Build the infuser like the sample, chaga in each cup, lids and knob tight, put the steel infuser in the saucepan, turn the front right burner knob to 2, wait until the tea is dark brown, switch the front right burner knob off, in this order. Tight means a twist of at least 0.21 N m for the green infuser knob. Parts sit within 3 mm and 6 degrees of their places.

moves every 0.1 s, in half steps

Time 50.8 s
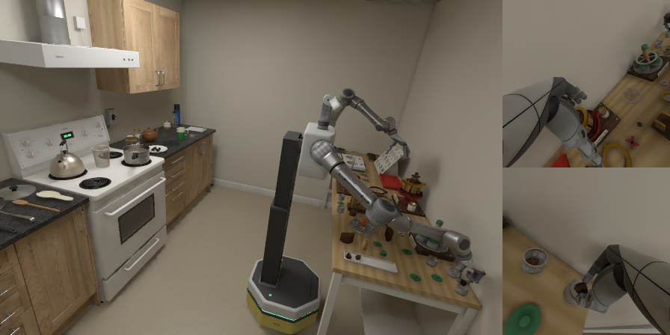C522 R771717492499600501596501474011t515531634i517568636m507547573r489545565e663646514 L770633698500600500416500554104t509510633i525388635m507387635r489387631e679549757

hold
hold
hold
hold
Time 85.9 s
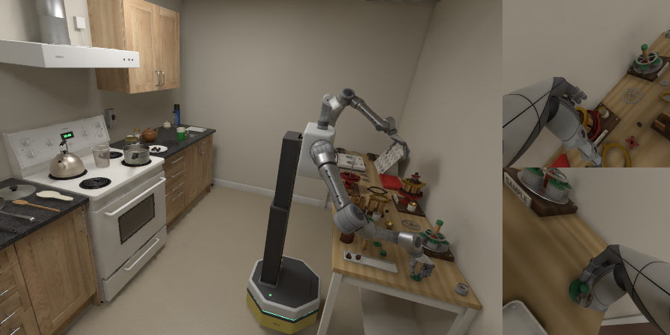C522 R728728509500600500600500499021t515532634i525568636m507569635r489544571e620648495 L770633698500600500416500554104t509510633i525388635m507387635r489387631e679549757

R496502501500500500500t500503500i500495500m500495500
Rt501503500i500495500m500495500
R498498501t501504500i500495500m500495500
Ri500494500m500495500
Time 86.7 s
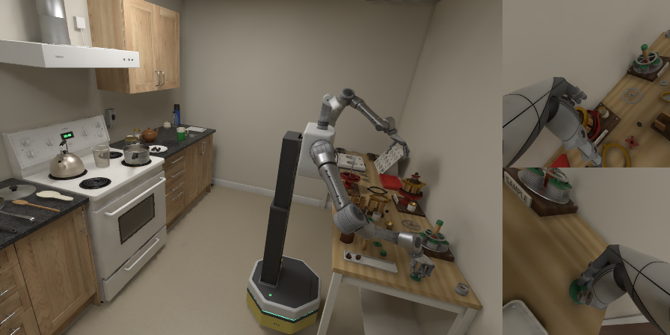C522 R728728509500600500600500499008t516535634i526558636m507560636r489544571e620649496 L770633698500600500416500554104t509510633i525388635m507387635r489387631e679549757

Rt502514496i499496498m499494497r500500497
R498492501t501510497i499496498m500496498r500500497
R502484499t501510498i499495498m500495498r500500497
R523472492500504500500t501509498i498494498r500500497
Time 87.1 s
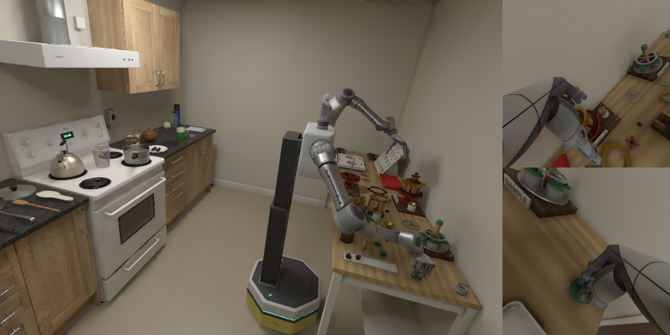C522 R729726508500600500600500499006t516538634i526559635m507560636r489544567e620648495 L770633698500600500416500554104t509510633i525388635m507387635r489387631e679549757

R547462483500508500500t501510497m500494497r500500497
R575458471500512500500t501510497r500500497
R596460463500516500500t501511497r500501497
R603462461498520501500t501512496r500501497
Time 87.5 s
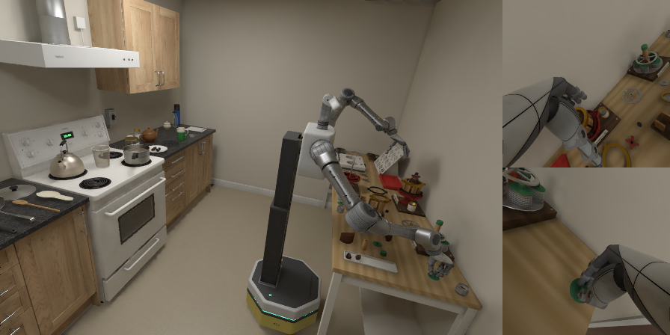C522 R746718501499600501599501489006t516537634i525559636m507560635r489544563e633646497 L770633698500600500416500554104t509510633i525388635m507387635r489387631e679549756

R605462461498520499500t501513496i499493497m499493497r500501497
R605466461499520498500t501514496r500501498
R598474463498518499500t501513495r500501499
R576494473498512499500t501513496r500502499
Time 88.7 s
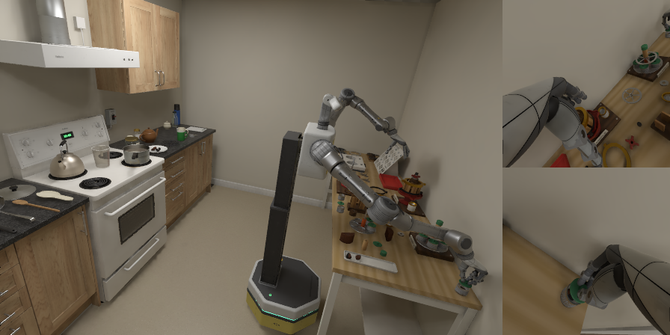C522 R773715491500600500596500473005t517538634i526558635m506560635r489547560e664645514 L770633698500600500416500554104t509510633i525388635m507387635r489387631e679549757

R495520504t500513496e510504512
R496512501t500513496
R498508499499500498500t500513496
R496512501t500513496
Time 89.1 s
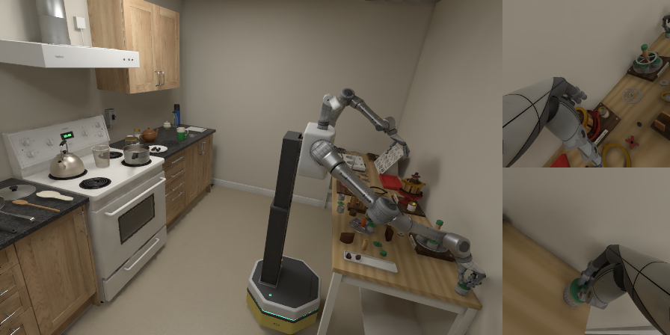C522 R773719491500600500596500473005t517538634i526558635m506560635r489547560e664646515 L770633698500600500416500554104t509510633i525388635m507387635r489387631e679549757

R496514501t500513496
R496522501t500513496
R496524501t500513496
Rt501513496
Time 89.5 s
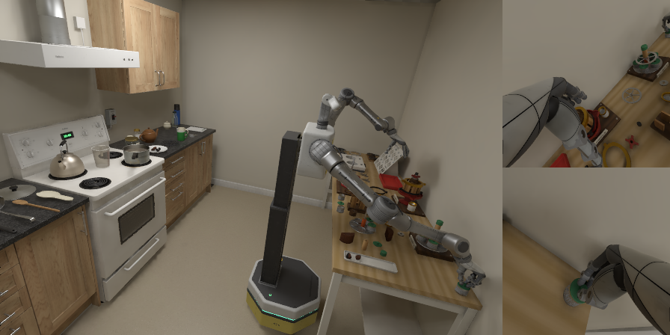C522 R773720491501600499596499473005t516538634i526558635m506560635r489547560e665647517 L769633699500600500416500554104t509510633i525388635m507387635r489387631e679549756

Rt501513496
Rt501513496
Rt501513496
Rt501513496
R494518500t501513496
R496502501t501513496
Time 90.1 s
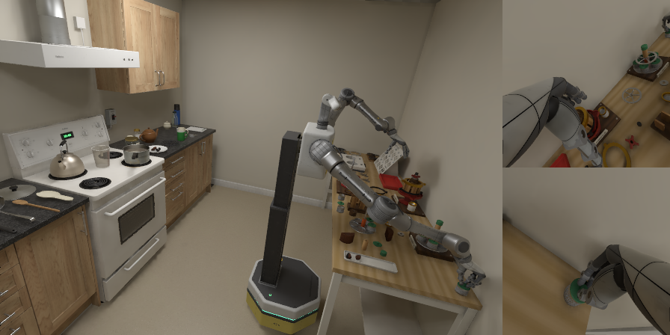C522 R773720491501600500596499473005t516538634i526558635m506560635r489547560e665647517 L769633699500600500416500554104t509510633i525388635m507387635r489387631e680549756

R496484501t501513496
R496472501t501513496
R488468503t501513496
R462472513500494500500t501513496
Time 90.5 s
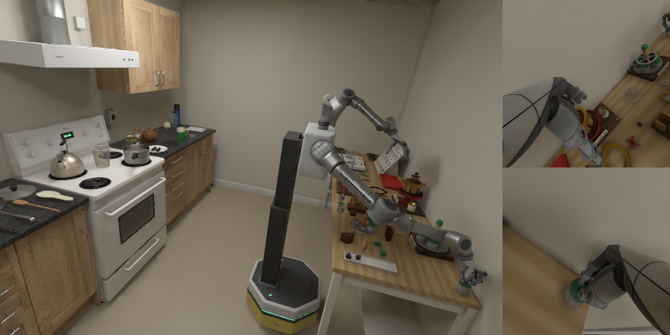C522 R773716491500600500596500473005t516538634i526558635m506560635r489547560e662645513 L770633698500600500416500554104t509510633i525388635m507387635r489387631e679549757

R430478524500490500500t501513496
R399488532502486499500t501513496e399496435
R380496539502482499500t501513496e387490436
R371500542502480501500t501513496
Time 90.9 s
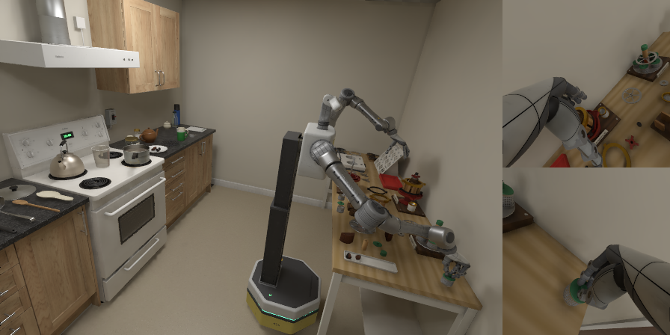C522 R753713498501600499599499483005t516538634i526558635m506560635r489547560e641644499 L770633698500600500416500554104t509510633i525388635m507387635r489387631e679549757

R371500544502480501500t501513496
R373500543502480501500t501513496
R377502542502480501500t501513496
R397500535502484501500t501513496
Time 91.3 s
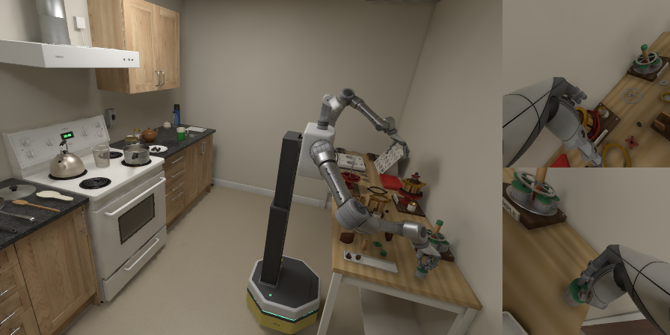C522 R726713507501600499600499497005t516538634i526558635m506560635r489547560e616640491 L770633698500600500416500554104t509510633i525388635m507387635r489387631e679549757

R426500527502488501500t501513496
R461502515t501513496
R487500504t501513496
Rt501513496
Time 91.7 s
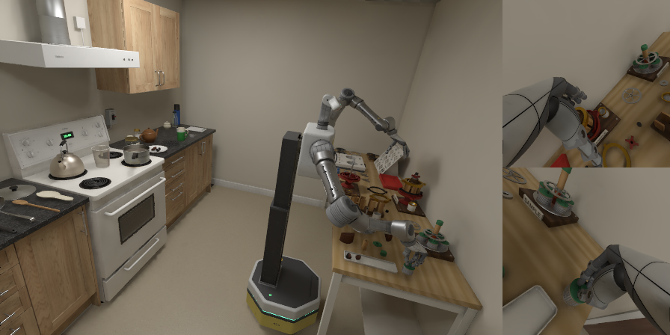C522 R716713510501600500600499503005t516538634i526558635m506560635r489547560e608637490 L769633698500600500416500554104t509510633i525388635m507387635r489387631e679549756

R499498502501498502500t501513496
Rt501513496
Rt501513496
Rt501513496
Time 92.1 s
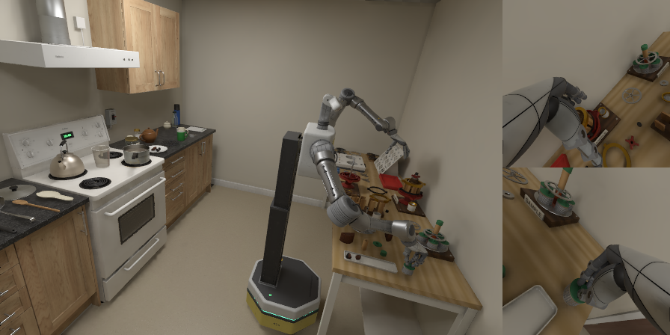C522 R716713510500600500600500503005t516538634i526558635m506560635r489547560e609637489 L770633698500600500416500554104t509510633i525388635m507387635r489387631e679549757

Rt501513496
Rt501513496
Rt501513496 B498498500
R498498501t501513496 B492493500
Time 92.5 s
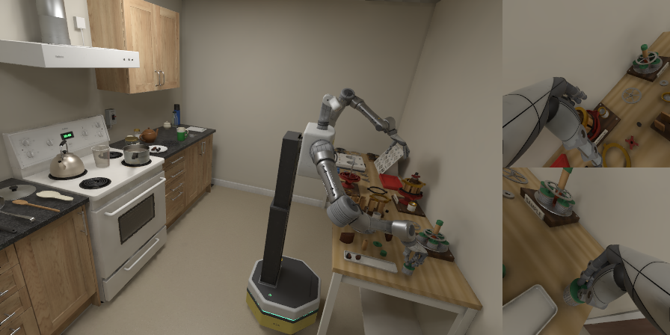C522 R716713510500600500600500503005t516538634i526558635m506560635r489547560e608637489 L769634698500600500416500554104t509510633i525388635m507387635r489387631e679549756

Rt501513496 B484485500
Rt501513496 B475478500
Rt501513496 B467471501
Rt501513496 B461465501
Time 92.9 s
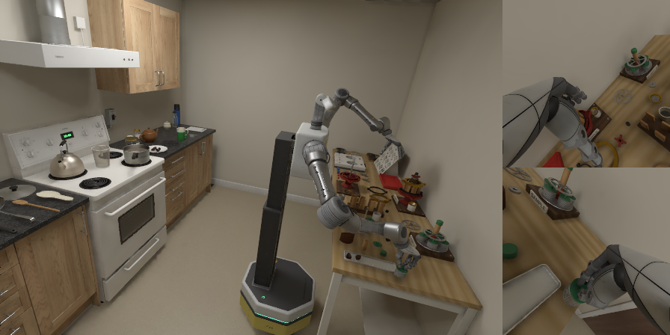C522 R701713503500600500600500504005t516538634i526558635m506560635r489547560e596636483 L755633691500600500416500554104t509510633i525388635m507387635r489387631e666549751

Rt501513496 B457461500
Rt501513496 B454458500
Rt501513496 B452457501
Rt501513496 B452457501
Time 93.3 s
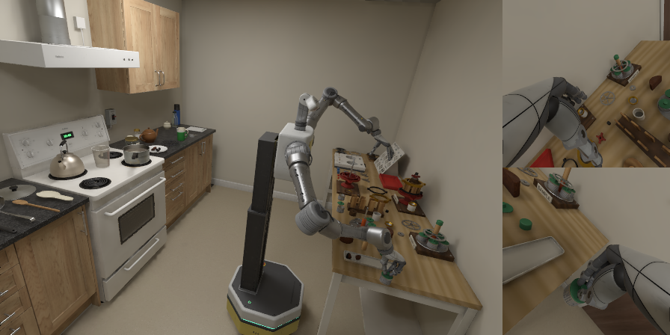C522 R677713491500600500600500504005t516538634i526558635m506560635r489547560e573636471 L730633679500600500415500553104t509510633i525388635m507387635r489387631e642549739

B453459500
B457461500
B462465500
B468471500
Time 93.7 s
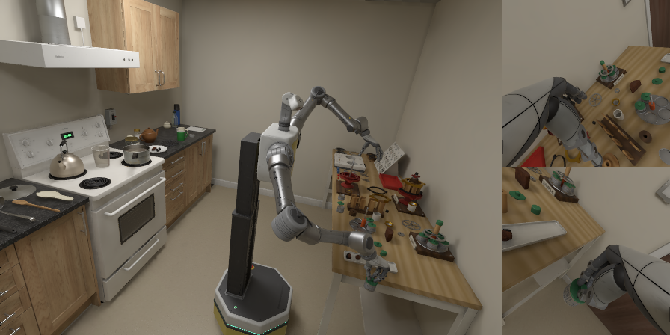C522 R655713480500600500600500504005t516538634i526558635m506560635r489547560e550637460 L707633668500600500415500553104t509510633i525388635m507387635r489387631e620549727

B475478500
B483485500
B492493500
hold
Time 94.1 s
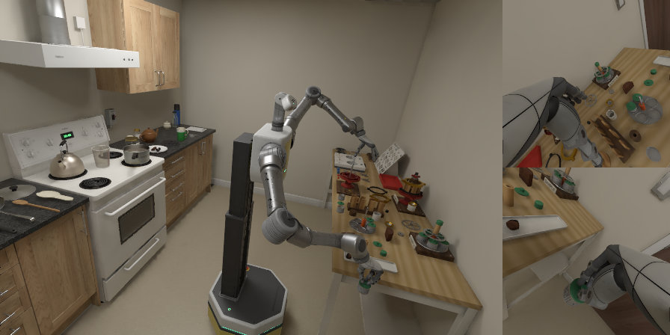C522 R648713476500600500600500504005t516538634i526558635m506560635r489547560e541637455 L700633664500600500415500553104t509510633i525388635m507387635r489387631e611549722

hold
hold
hold
hold
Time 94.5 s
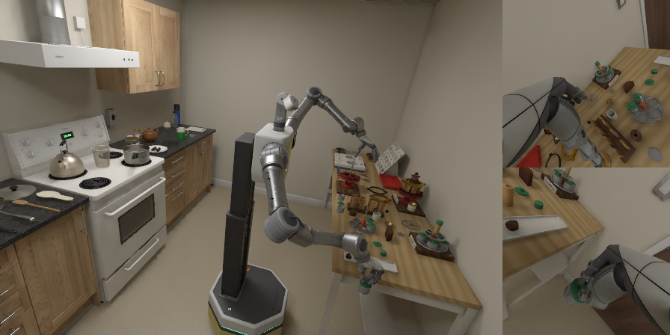C522 R648713477500600500600500504005t516538634i526558635m506560635r489547560e541637455 L701633665500600500415500553104t509510633i525388635m507387635r489387631e610549723

hold
hold
hold
R509484526
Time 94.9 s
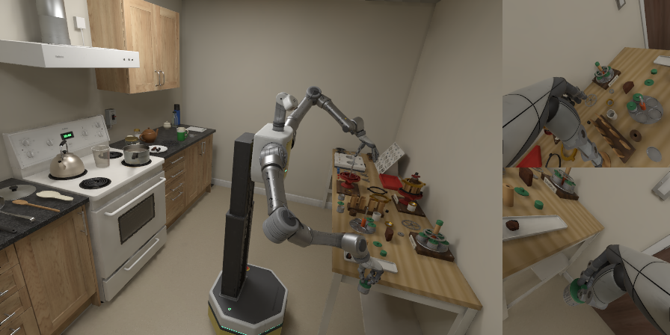C522 R648713476500600500600500504005t516538634i526558635m506560635r489547560e540637455 L701633665500600500415500553104t509510633i525388635m507387635r489387631e610549723

R519468555
R529468583
R536474602500502500500t501513496m500492496
R539482614
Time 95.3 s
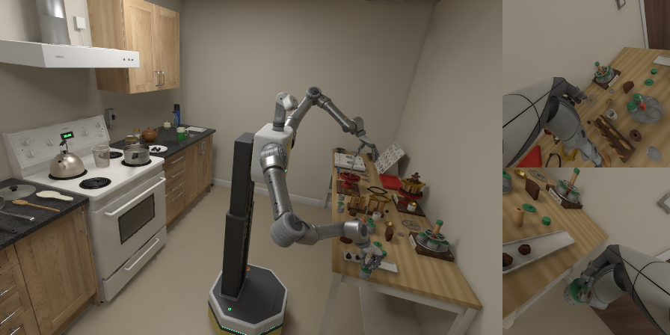C522 R654708493500600500600500503005t516538634i526558635m506560635r489547560e548643458 L701633665500600500415500553104t509510633i525388635m507387635r489387631e610549723

R542484615
R539484614e578546541
R539484614e583542546
R539484614499502498500e585542553
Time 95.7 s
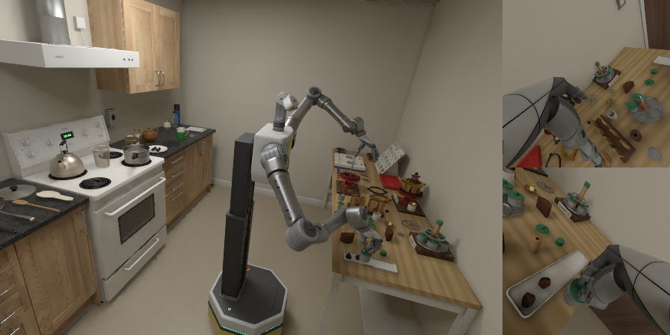C522 R665705521500600500600500503005t516538634i526558635m507560635r489547560e564653467 L701633665500600500415500553104t509510633i525388635m507387635r489387631e610549723

R537484614e585538562
R537484614e587532568
R539486614e586528574
R539486614502502499500e586522578
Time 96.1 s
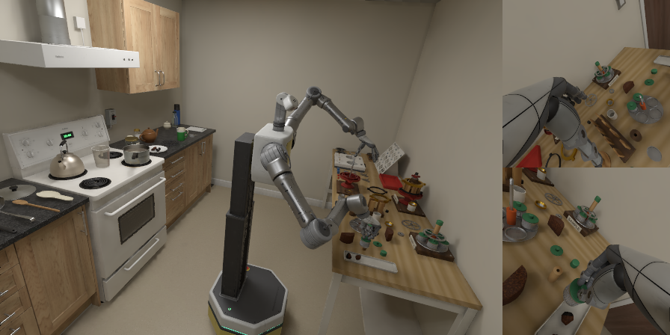C522 R674702546500600500600500501005t516538634i526558635m507560635r489547560e583661481 L701633665500600500415500553104t509510633i525388635m507387635r489387631e610549723

R539484614
R539484612
R539484612
R539484612
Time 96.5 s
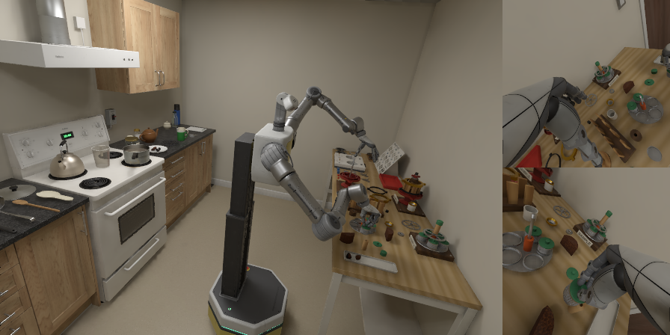C522 R683699571500600500600500501005t516538634i526558635m507560635r489547560e600664500 L701633665500600500415500553104t509510633i525388635m507387635r489387631e610549723

R539486612499502498500e568490598
R539494612e560486600
R536506608e549492603
R531536591e530504593
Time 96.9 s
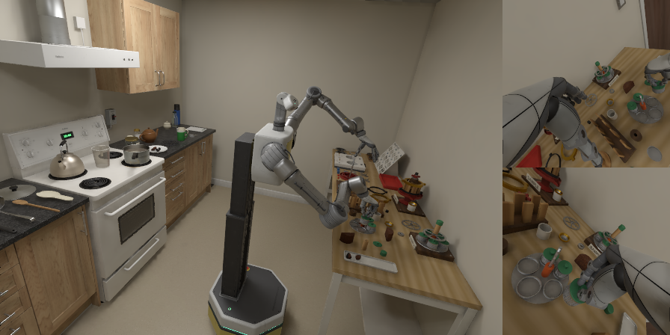C522 R692700596500600500600500500005t516538634i526558635m507560635r489547560e612662522 L701633665500600500415500553104t509510633i525388635m507387635r489387631e610549723

R523564570502502499500e511514578
R512568538e497518551
R503558510501500498500e490518524
R497536497
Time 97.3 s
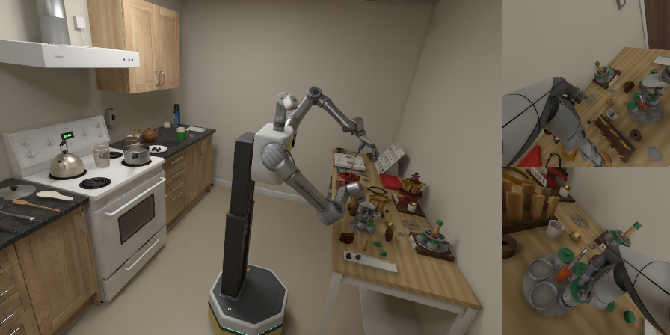C522 R695713603500600500600500499005t516538634i526558635m507560635r489547560e613665534 L701633665500600500416500553104t509510633i525388635m507387635r489387631e610548722

hold
hold
hold
hold
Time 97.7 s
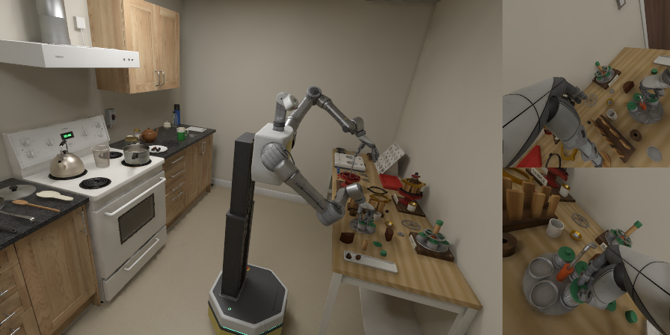C522 R695714603500600500600500499005t516538634i526558635m507560635r489547560e612666534 L701633665500600500415500553104t509510633i525388635m507387635r489387631e610549723

hold
R496496495
hold
R497498497
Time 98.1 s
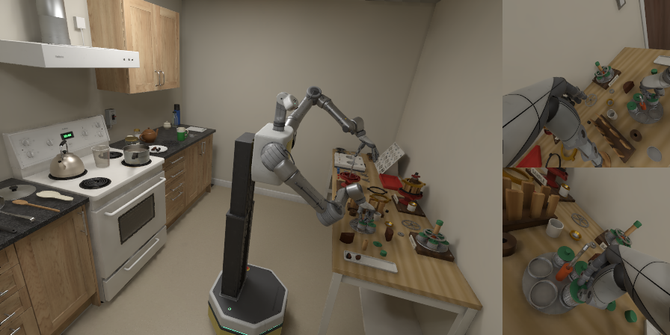C522 R695714603500600500600500499005t516538634i526558635m507560635r489547560e612666533 L701633665500600500415500553104t509510633i525388635m507387635r489387631e610549722

hold
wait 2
R501502498
R504506499498500499500
R502510499
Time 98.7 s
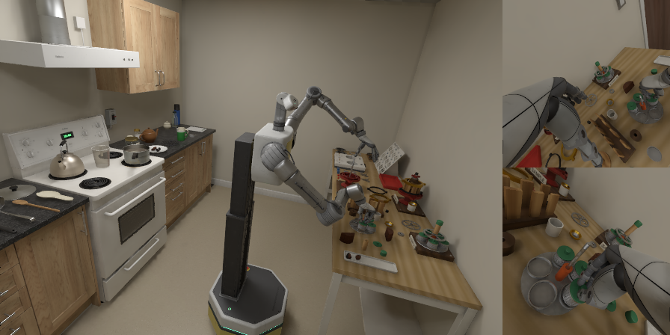C522 R695715602501600499600499499005t516538634i526558635m507560635r489547560e612666534 L701633665500600500415500553104t509510633i525388635m507387635r489387631e610549723

R498512501
R498512499
R498508499
hold
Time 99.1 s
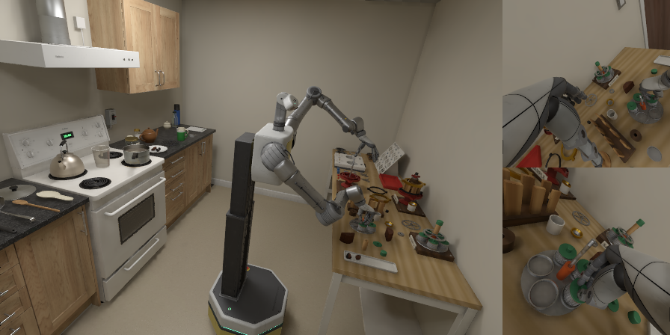C522 R696717603501600499600499499005t516538634i526558635m507560635r489547560e612667535 L701633665500600500415500553104t509510633i525388635m507387635r489387631e610549722

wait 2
Lm500501500
Li497500500m499516499r500509501
Li494500500m498543486r499540495
Li493500500m500557462r500565467
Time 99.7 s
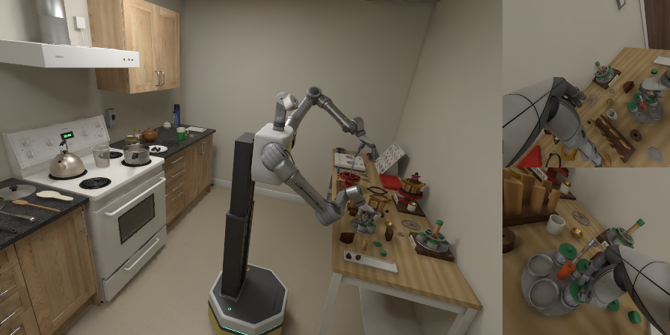C522 R696718603501600499600499499005t516538634i526558635m507560635r489547560e612667535 L701633665500600500415500553095t509510633i522388635m505410632r488404632e610549722

Li495500500m501543450r500554446
Lm502519463r502524453
Li499500500r501504477
Lm500501495r501501493
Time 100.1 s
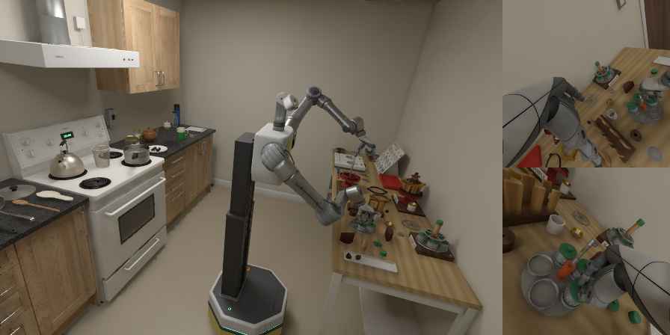C522 R696718603501600499600499499005t516538634i526558635m507560635r489547560e612667535 L701633665500600500415500553074t509510633i517388634m506452582r489457576e610549722

Lr500500495
hold
Rt502507498i499497499m500496498
R498496499t500499500i500499500m500499500
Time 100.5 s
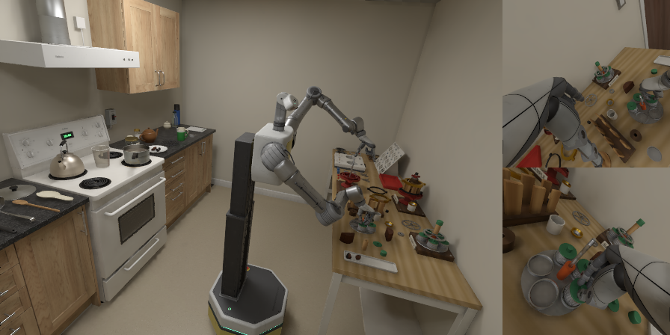C522 R696718603501600499600499499005t516538634i526558635m507560635r489547560e612667535 L701633665500600500415500553074t509510633i517388634m506453580r489457572e610549722

Ri500501500m500501500
R498496499
Rt500500499i500501500m500501500
Rt500499500i500501500m500501500
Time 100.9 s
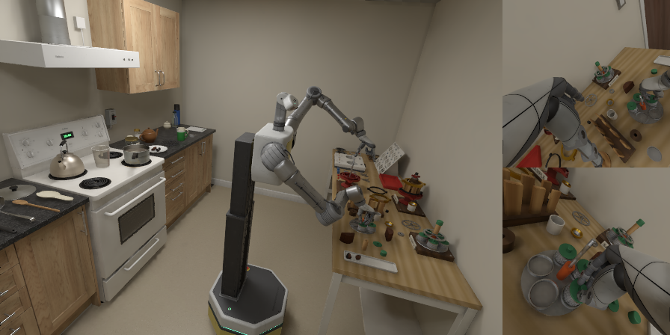C522 R696717603501600499600499499009t516536634i526560635m507562636r489547560e612667535 L701633665500600500415500553074t509510633i517388634m506453580r489457571e610549722

Rt499495500i500506500m500505500r500500501
R498496499t499492500i499512499m500511499r500498505
R492482488t498490500i499514500m500512500r500499505
R484458465t499494500m500508500r500499506
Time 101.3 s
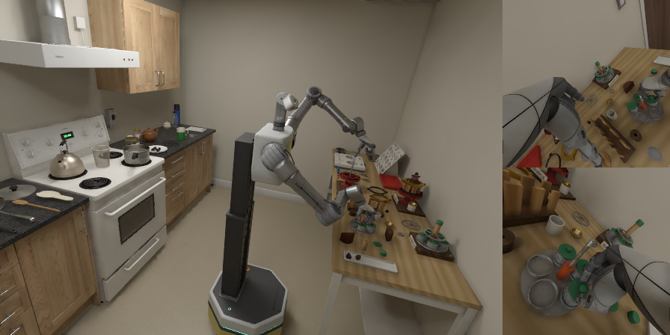C522 R695716602501600499600499499028t515528634i526571635m507572635r489546564e612666534 L701633665500600500415500553074t509510633i517388634m506453580r489457571e610549722

R475440438r500499505e497486435
R468430413t500501500r500498505e490482411
R462430398t500501500e480480404
R458430393501498502500r500499502e473478402
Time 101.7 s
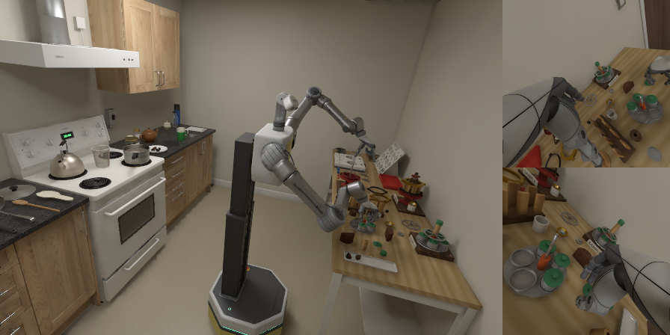C522 R689702585502600499600498499033t515526634i525575635m507575635r489544570e608664515 L701633665500600500416500553074t509510633i517388634m506453580r489457571e610549723

R458432393e470474405
R458432393e466470408
R458430393e461464411
R458430393e457460412
